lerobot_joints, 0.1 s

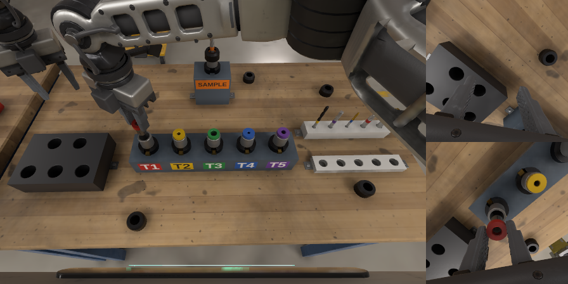R joints 94 -17 -102 66 -82 80 -69, 388 162 168, 0 0 -100, -49 -87 0, 26. L joints 86 60 -90 86 -92 86 -124, 484 363 172, 0 0 -100, 50 -87 0, 58. Torso joints 479. Base. Head 0 57. Camera 110 0 518, 54 0 -84, 0 -100 0
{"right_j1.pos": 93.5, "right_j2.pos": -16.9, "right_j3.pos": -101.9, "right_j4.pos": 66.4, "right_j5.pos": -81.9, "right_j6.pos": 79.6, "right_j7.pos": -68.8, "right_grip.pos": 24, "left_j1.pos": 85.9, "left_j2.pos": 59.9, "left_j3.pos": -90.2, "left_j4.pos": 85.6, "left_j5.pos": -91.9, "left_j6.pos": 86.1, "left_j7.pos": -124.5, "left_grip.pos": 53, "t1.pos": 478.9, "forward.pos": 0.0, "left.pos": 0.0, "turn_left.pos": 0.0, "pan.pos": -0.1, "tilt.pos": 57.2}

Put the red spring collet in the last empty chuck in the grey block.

{"right_j1.pos": 92.4, "right_j2.pos": -17.2, "right_j3.pos": -102.7, "right_j4.pos": 65.7, "right_j5.pos": -82.5, "right_j6.pos": 78.7, "right_j7.pos": -69.1, "right_grip.pos": 0, "left_j1.pos": 85.9, "left_j2.pos": 59.9, "left_j3.pos": -90.2, "left_j4.pos": 85.6, "left_j5.pos": -91.9, "left_j6.pos": 86.1, "left_j7.pos": -124.5, "left_grip.pos": 53, "t1.pos": 478.9, "forward.pos": -0.2, "left.pos": 0.0, "turn_left.pos": 0.0, "pan.pos": 0.0, "tilt.pos": 57.1}
